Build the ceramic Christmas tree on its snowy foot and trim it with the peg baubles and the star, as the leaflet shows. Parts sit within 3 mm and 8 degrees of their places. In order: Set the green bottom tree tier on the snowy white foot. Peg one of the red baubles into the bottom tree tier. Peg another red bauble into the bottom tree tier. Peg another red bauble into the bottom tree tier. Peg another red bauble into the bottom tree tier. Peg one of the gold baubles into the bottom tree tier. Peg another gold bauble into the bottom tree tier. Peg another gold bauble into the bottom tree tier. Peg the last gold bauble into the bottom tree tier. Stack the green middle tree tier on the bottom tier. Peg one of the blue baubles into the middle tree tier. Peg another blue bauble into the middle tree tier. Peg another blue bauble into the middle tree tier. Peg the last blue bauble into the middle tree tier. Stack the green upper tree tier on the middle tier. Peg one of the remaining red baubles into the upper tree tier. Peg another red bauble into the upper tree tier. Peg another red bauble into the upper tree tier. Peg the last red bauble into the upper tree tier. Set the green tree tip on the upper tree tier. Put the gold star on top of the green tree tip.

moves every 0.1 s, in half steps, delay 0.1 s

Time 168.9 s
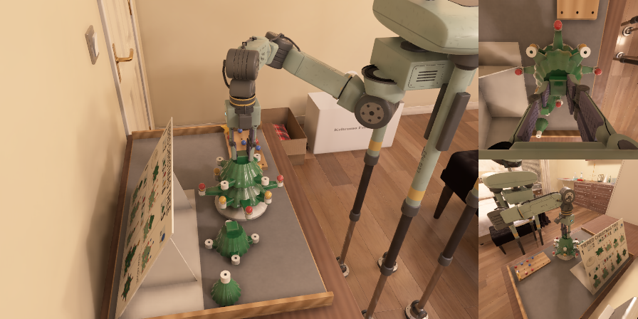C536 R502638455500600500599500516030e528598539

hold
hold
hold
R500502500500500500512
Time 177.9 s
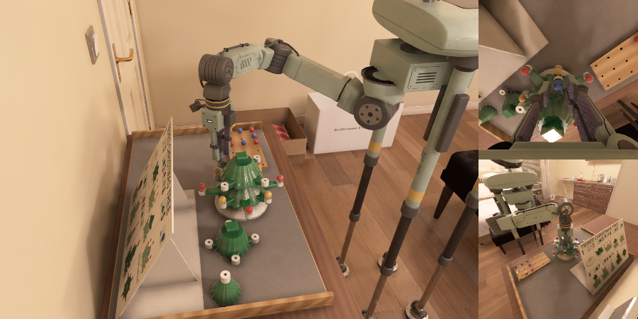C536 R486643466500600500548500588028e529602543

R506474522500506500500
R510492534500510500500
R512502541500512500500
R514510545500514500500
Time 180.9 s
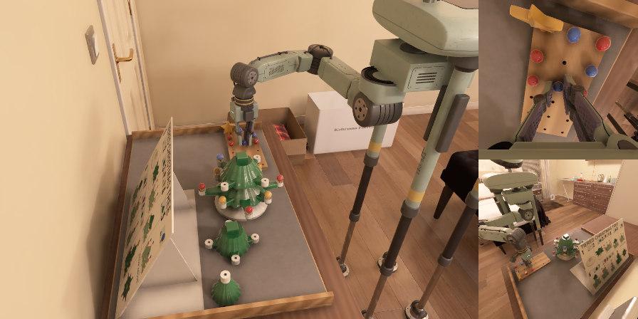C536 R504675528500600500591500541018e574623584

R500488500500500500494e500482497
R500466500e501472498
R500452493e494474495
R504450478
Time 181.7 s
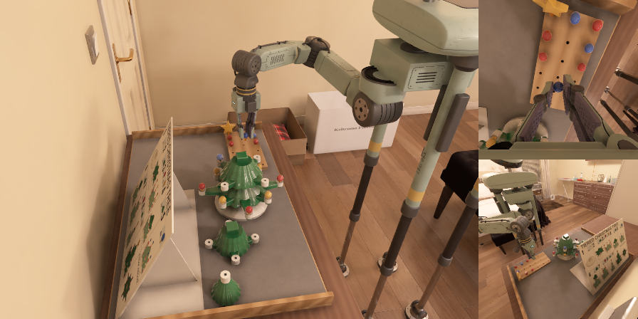C536 R506659513500600500591500540017e566612580

R517454401
R517452399
R516454400e440458446
R516452400e442452440
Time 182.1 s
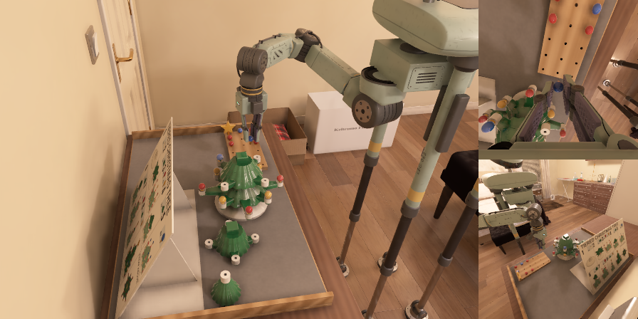C536 R510650493500600500591500541017e554603570

R515452397e444452434
R516458400500500500500e448456432
R514464409e454464434
R512474429e466474448
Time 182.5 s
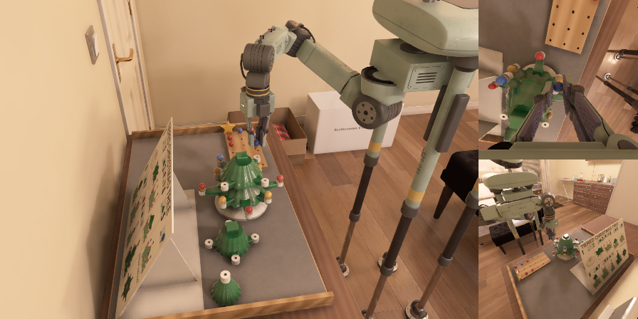C536 R513641474500600501591500541017e545595560

R510482443e473482458
R508486444e475482457
R510488443e471490454
R508494449e465512460
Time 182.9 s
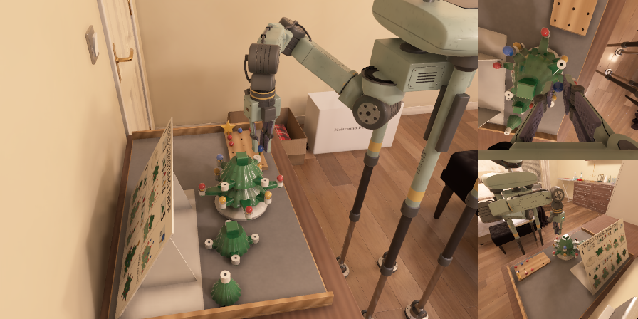C536 R515637461500600501591500540017e538590549

R508500451e462522460
R508508449e469512458
R508514441e475500452
R509518440e478496449
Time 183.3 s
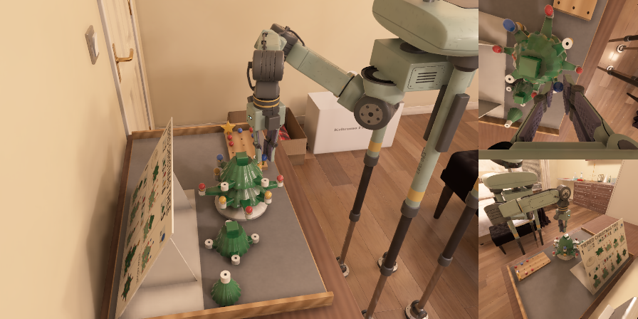C536 R517638449500600501591500541017e530592537

R507514453e483498463
R504508478e492500484
hold
R500500500
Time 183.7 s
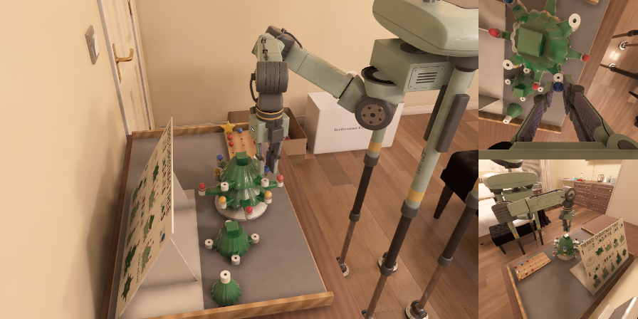C536 R518640443500600501591500540017e528592531

hold
hold
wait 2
R499508502
R498518503
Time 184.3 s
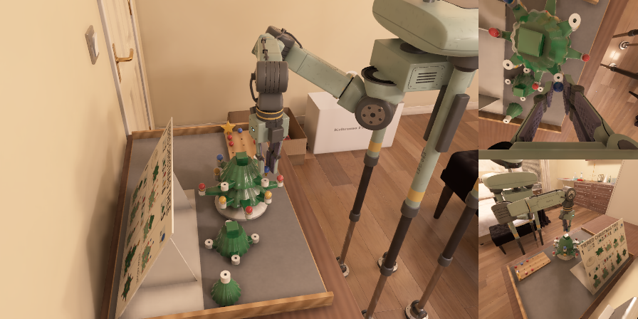C536 R518640443500600500591500541017e528592531

R499520502
R499518502
R500518500
R500518500
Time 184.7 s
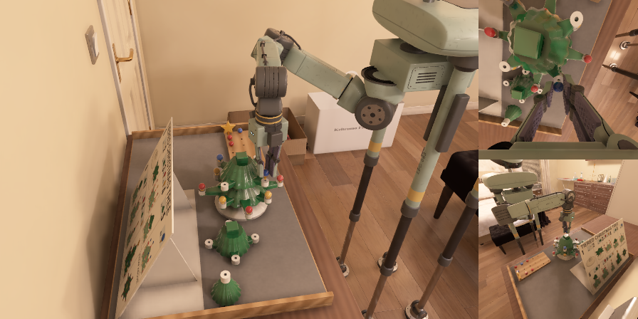C536 R517644443500600500591500540017e527594532

hold
hold
R500500500
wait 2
R500504500
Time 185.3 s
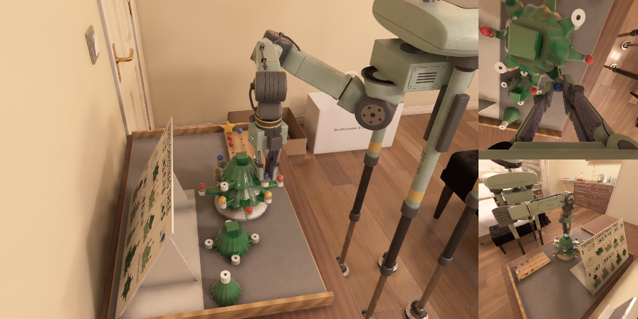C536 R517646443500600500591500541017e527595532

R500506500
R500506500
R500504500500500500510
R500504500500500500509
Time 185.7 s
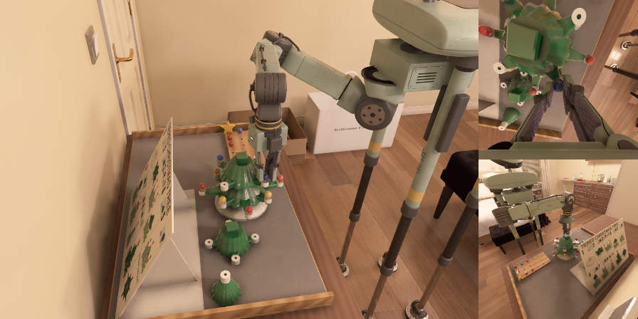C536 R517647443500600500591500541017e526595532

R500502500
hold
R500496500
R500476500e507484500
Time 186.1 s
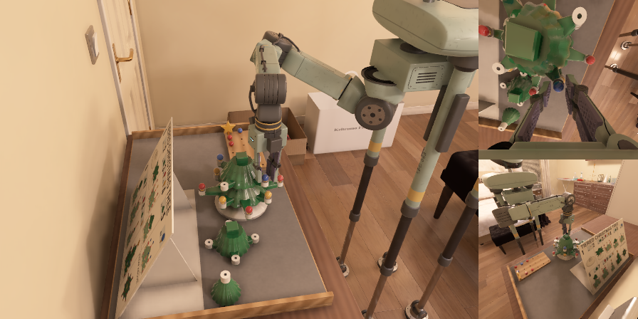C536 R517648443500600500591500541027e526596532

R500456503500500500503e510476500
R499452514500504500500e515478511
R500462530500506500500e517486525
R498478540500508500500e520494534
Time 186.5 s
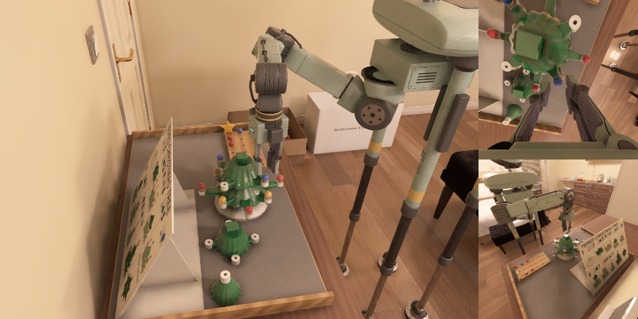C536 R517640445500600500592500539029e529592535

R497486548500508500500e522498541
R498492550500510500500e524502542
R498496550500510500500e524502542
R499502549501510498500e522506541
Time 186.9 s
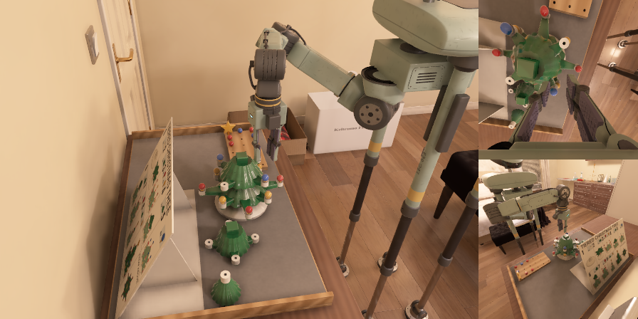C536 R517637454500600500594500534029e533591541

R498510550501510498500e524510542
R497522569500514500500e535520558
R496532591500516500500e549528575
R496538604500520500500e558532580
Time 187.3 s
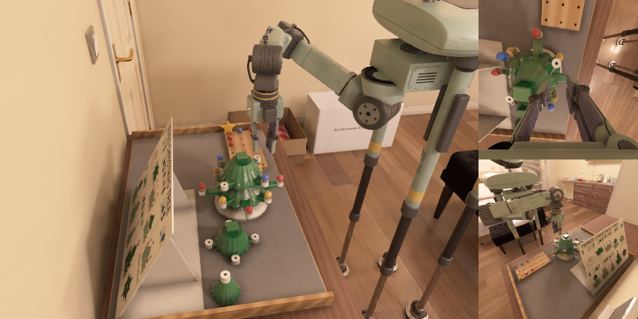C536 R516639465500600500597500526029e539594551

R496540604500520500500e565534577
R496540604501520498500e569536572
R494542607501520498500e573534566
R495540605503520500500
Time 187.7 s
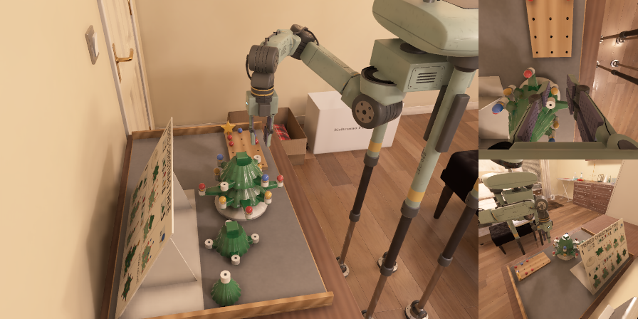C536 R515648490500600499599500510029e556603572

R495540608502522501500
R497540606502522501500e577536547
R495540608500520500500e579534541
R495540605501520498500e574532534
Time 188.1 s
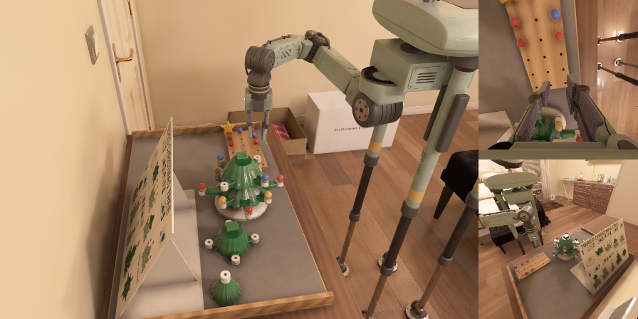C536 R515656510500600500600500497029e569610581

R495540605503520500500e569532528
R497540596503520500500e563526522
R497540582502516501500e551526515
R498538558502512501500e533524509
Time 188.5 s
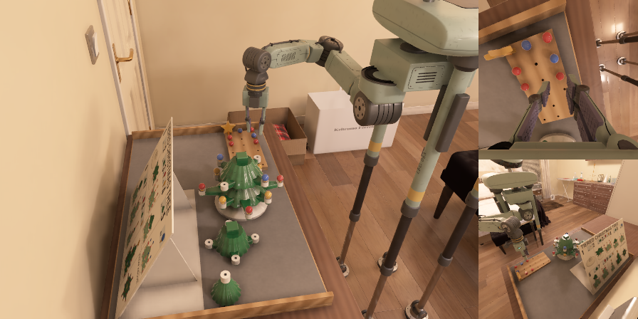C536 R514664531500600500598500482030e583617587

R497534535e522516506
R498538516500504500500
R501538506500502500500
R500524500
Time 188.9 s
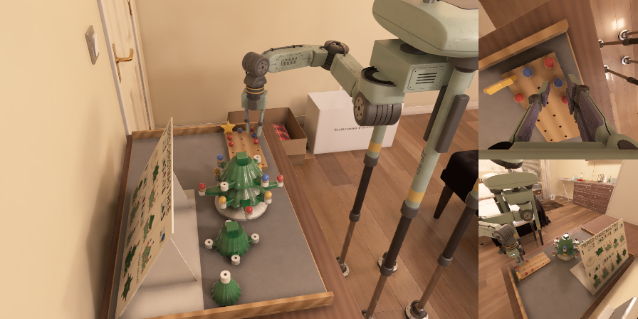C536 R513672540500600500597500477029e589621588

hold
hold
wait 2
R500500500500500500483
hold
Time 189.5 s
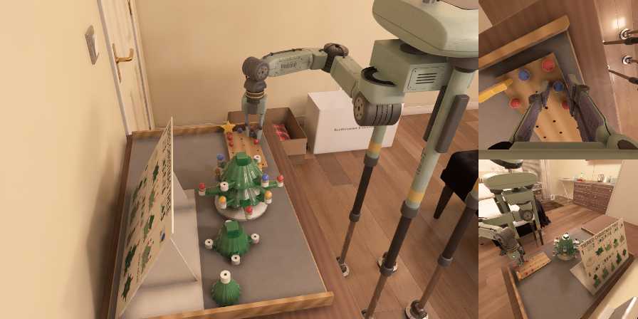C536 R513675540500600500597500476029e589623588

hold
hold
hold
hold
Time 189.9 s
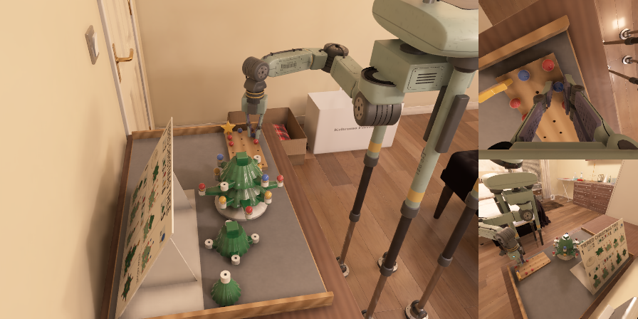C536 R513675540500600500597500476018e589623588

R500488500500500500493
R500468500500500500504
R499456494
R499458482
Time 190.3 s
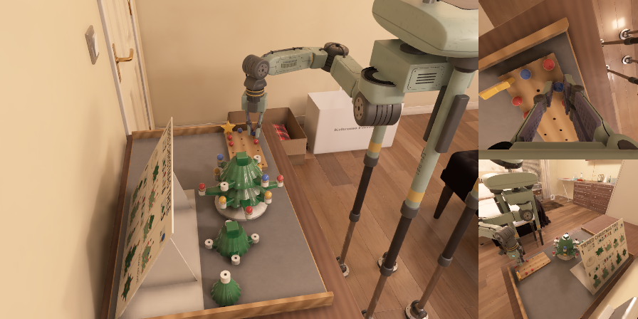C536 R513672540500600500597500476017e589622588

R498462462501502498500e473470493
R499460437501504498500e459462488
R500460416500504500500e449460482
R500462406500504500500
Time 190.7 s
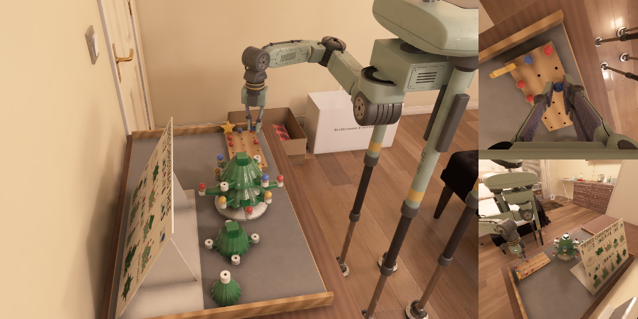C536 R513664532500600500597500475017e584615587

R499462403498506499500
R499462403497506500500e433464466
R499462400497506500500e432458461
R499462400500504500500e430456454
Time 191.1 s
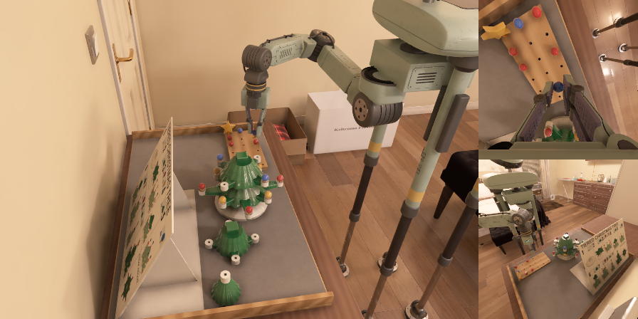C536 R513656512500600500596500471017e570608581

R499464403500504500500e432458448
R499464403498506499500e435458443
R500462401497506500500e438462440
R499462403499506502500e443462436
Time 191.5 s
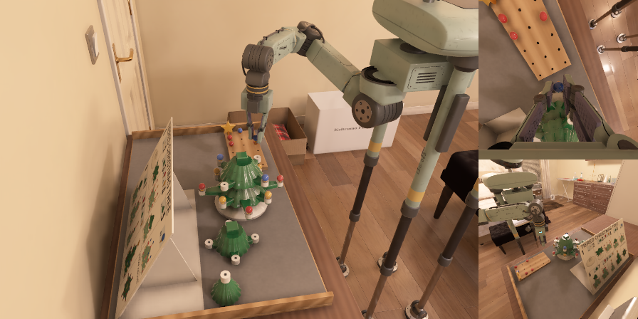C536 R513648491500600501595500468017e555598570

R499468410e450462436
R500476426498504499500e454482447
R500486453e465502467
R500496480e482508487
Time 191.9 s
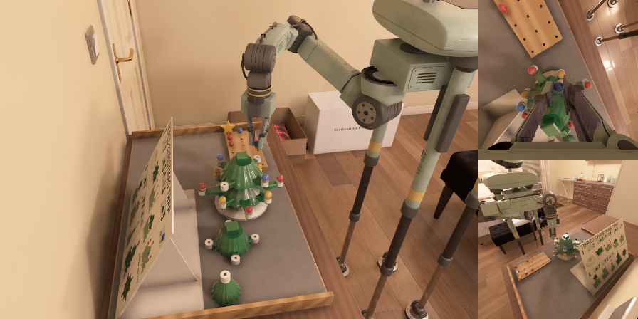C536 R513641473500600501593500464017e544591557

hold
hold
hold
R500500500
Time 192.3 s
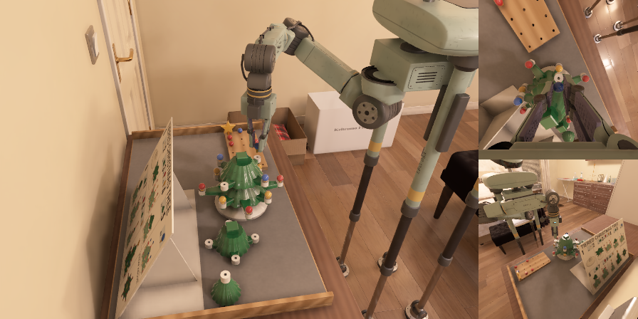C536 R513640470500600500593500464017e542592555

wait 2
R502508501
R503518502
R500520503
R502518501
R500518500
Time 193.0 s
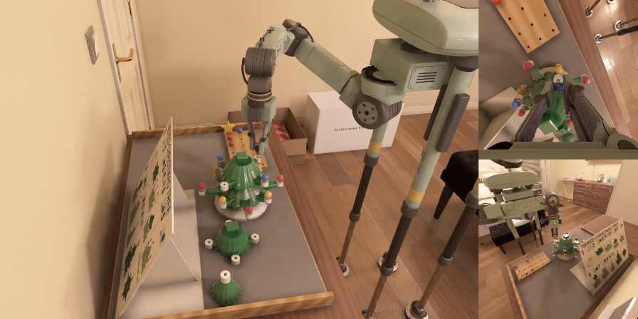C536 R513644471500600500593500464017e542594556

R500518500
hold
hold
hold
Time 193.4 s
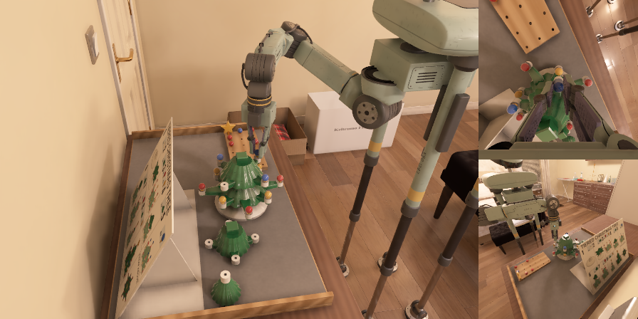C536 R513646471500600500593500464017e541595556

R500500500
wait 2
R500504500
R499506502
R499508502
R499504502500500500510
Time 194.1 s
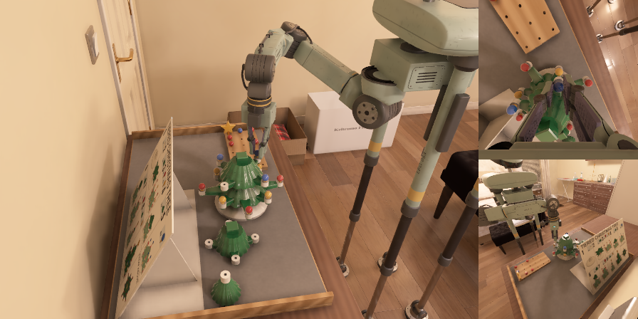C536 R513647471500600500593500464017e541595556

R500502500502500501508
hold
R500500500500500500500
R500496500
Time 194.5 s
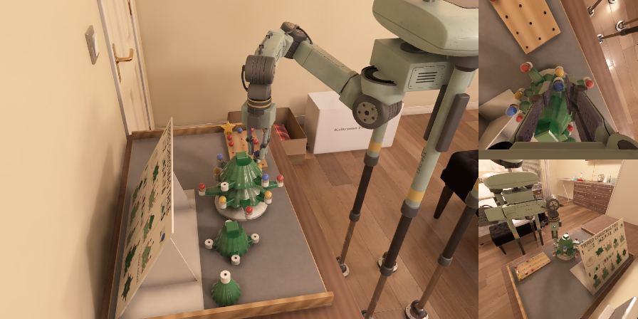C536 R513648471500600500593500464026e541596556

R500478500
R499458502500500500504e508478496
R497458510500502500500
R497472520500506500500
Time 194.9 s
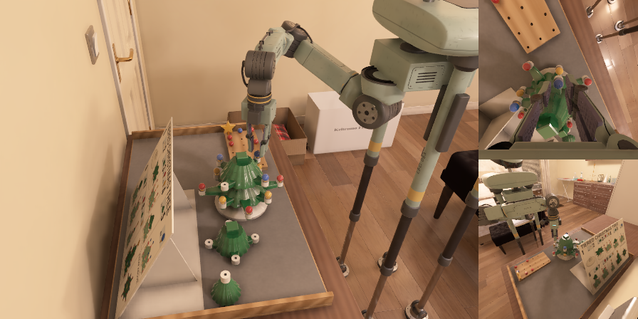C536 R513642471500600500593500464027e543593556

R496490532500510500500
R492500541500512500500
R491508546500514500500
R492512549500514500500e530506530
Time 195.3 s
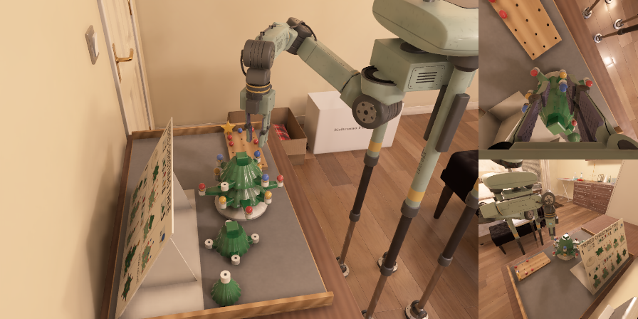C536 R512640478500600500590500457030e547594561

R490520565500518500500e542510538
R488526585500524500500e552518548
R485530598500528500500e559522551
R483530601500530500500
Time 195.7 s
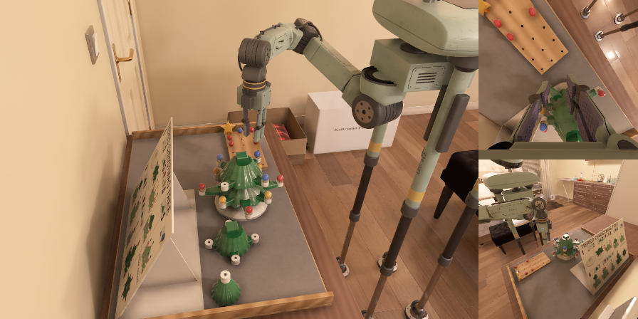C536 R510644491500600499584500446030e555596568

R485532603501530498500
R483532601503530500500e557520537
R483532601502530501500e556518531
R485530603502530501500e553520529
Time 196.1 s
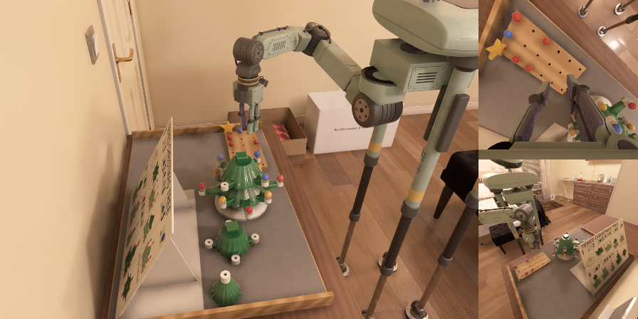C536 R506651515500600500569500427030e570603579

R485530603502530501500e550518524
R485532603500530500500e545518520
R485534598500528500500e537524517
R485536588502526501500e528522513
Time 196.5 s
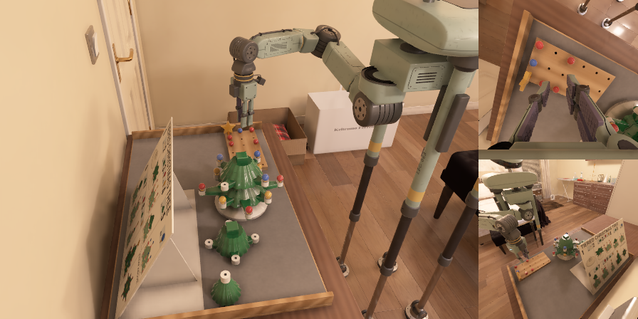C536 R503657534500600499553499415030e578606583

R489538566503518500500e519518509
R495538538503510500500e508518506
R497542515502504501500e504520505
R498548503e502518504
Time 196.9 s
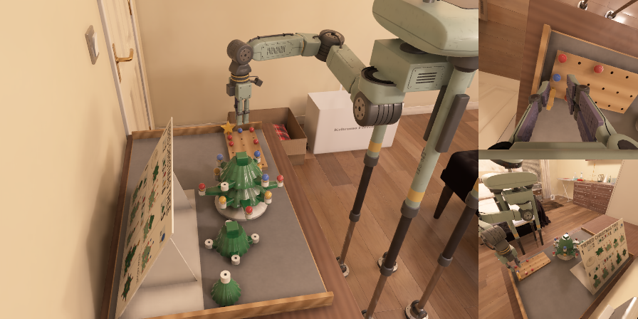C536 R501666548501600500541500409030e582612586

R500548500e502520504
R501540498
R500524500
R500508500
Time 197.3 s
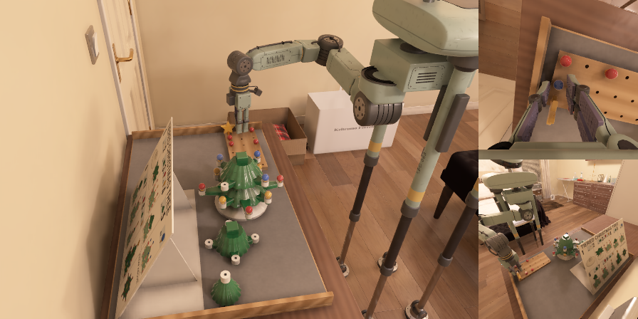C536 R500674548500600500541500409030e582615586

hold
hold
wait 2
R500500500500500500483
hold
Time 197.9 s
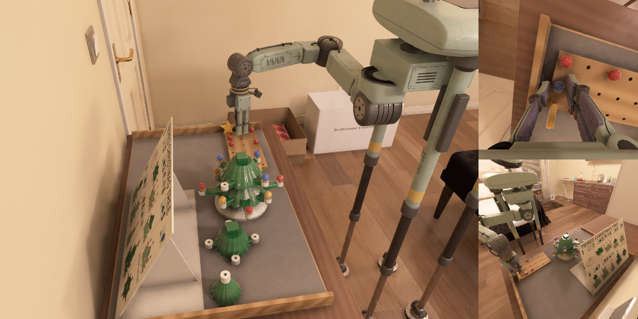C536 R500675548500600500541500409030e582616586

hold
hold
hold
hold
